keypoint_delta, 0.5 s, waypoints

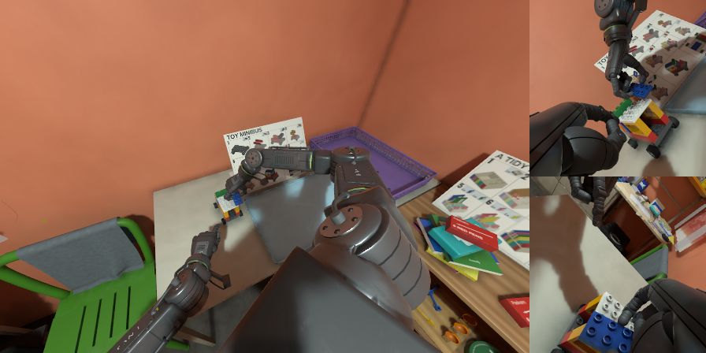R -114 556 456, -4 100 9, -90 0 -43, 16, tips 13 20 90, 14 59 92, 5 38 52, -9 36 47, -18 35 43. L -165 559 271, -3 88 47, 5 47 -88, 0, tips 28 -66 79, 24 -92 102, 4 -34 54, -8 -32 49, -18 -31 46. Base. Head -50 44. Camera 1427, 0 69 72, 100 0 0

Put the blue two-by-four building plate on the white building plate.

R451514505503501474533502482t502517493i504482491m500500500r500499500l500500500 L500500500t500500501i500501500m500500500r500500500l500500500 B500500500
